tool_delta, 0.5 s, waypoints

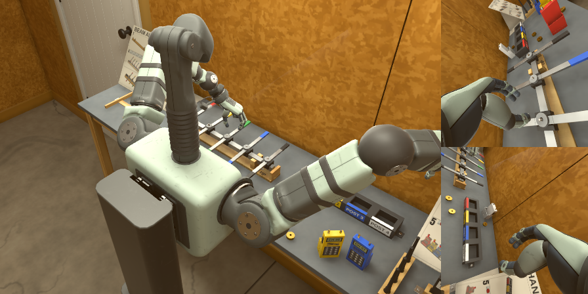R 525 717 742, 1 100 0, 5 0 100, 35, tips 12 15 104, 20 63 105, 6 63 105, -9 34 55. L 34 901 1184, 0 100 0, -97 -1 22, 35, tips 13 -16 104, 20 -63 105, 6 -64 106, -8 -34 56. Base. Camera 1031, -1 65 76, 100 2 0

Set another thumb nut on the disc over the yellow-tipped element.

R500500500500500500499t500500500i500500500m500500500r500500500 L610343510500500500499t500499500i500500500m500500500r500500500 B500500500
